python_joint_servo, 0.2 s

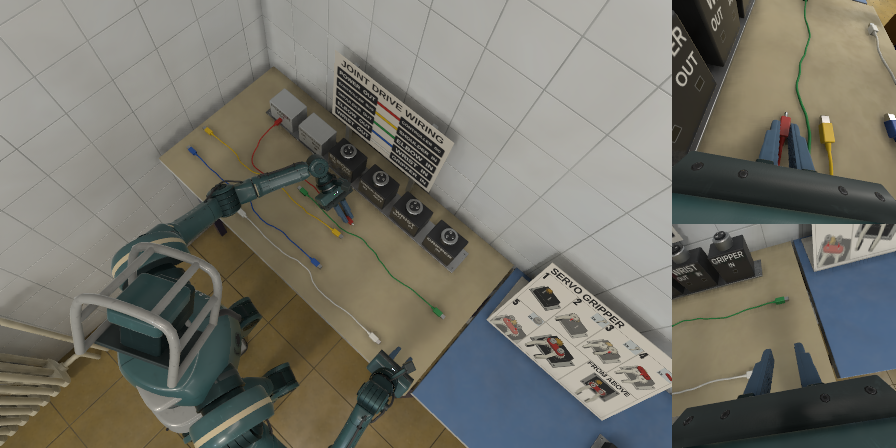R joints 11 43 1 125 45 -82 11, 483 -300 930, 68 18 -71, 25 -97 0, 30. L joints 51 25 -37 54 87 -77 -74, 605 159 817, 12 -71 -69, -99 -17 0, 13. Torso joints 357. Base. Camera 229 -281 2262, 21 28 -93, 85 -53 3
right.servo_j([0.193, 0.744, 0.020, 2.187, 0.787, -1.432, 0.187])
right.gripper.move(0.030)
left.servo_j([0.892, 0.435, -0.641, 0.934, 1.511, -1.344, -1.291])
left.gripper.move(0.013)
torso.move(0.357)
base.move(0.000, 0.000, 0.000)

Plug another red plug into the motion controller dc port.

right.servo_j([0.192, 0.744, 0.020, 2.188, 0.787, -1.433, 0.188])
left.servo_j([0.895, 0.466, -0.629, 0.967, 1.522, -1.372, -1.276])
left.gripper.move(0.000)
